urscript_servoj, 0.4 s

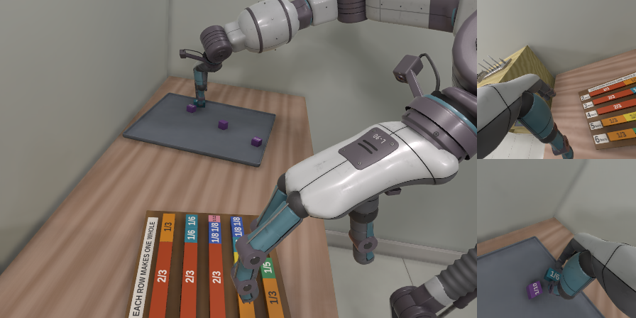R joints 102 70 -100 77 52 -75 108, 692 -744 38, 0 0 -100, 4 -100 0, 19, tips 22 30 153, 23 86 155, 9 54 93. L joints 82 57 -51 128 48 -96 66, 650 233 262, 0 0 -100, -98 -18 0, 119, tips 22 14 152, 30 -130 154, 6 -130 154. Torso joints 471. Base. Camera 799 489 543, -19 -84 -51, -98 15 13
servoj([1.7729, 1.2198, -1.7455, 1.3504, 0.9125, -1.3159, 1.8841]) # right
rq_move(214) # right
set_thumb([0.022, 0.030, 0.153]) # right
set_index([0.023, 0.086, 0.155]) # right
set_middle([0.009, 0.054, 0.093]) # right
servoj([1.4367, 0.9896, -0.8941, 2.2323, 0.8326, -1.6772, 1.1600]) # left
rq_move(0) # left
set_thumb([0.022, 0.014, 0.152]) # left
set_index([0.030, -0.130, 0.154]) # left
set_middle([0.006, -0.130, 0.154]) # left
set_torso([0.471])
set_base([0.000, 0.000, 0.0000])

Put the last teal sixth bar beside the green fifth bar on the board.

servoj([1.7616, 1.2145, -1.7454, 1.3423, 0.9101, -1.3051, 1.8894]) # right
rq_move(243) # right
set_thumb([0.022, 0.041, 0.151]) # right
set_index([0.023, 0.075, 0.153]) # right
set_middle([0.009, 0.054, 0.092]) # right
